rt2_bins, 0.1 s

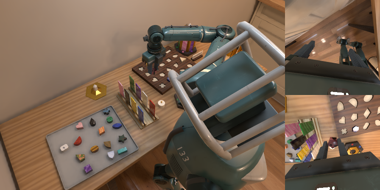R 229 -465 170, 1 1 -100, -69 -72 -1, 31. L 311 362 233, 0 0 -100, 0 -100 0, 110. Base. Camera 208 295 922, 6 -62 -78, -99 -10 0

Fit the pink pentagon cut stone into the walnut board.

0 120 110 119 128 128 129 255 128 128 128 128 128 128 0 128 128 128
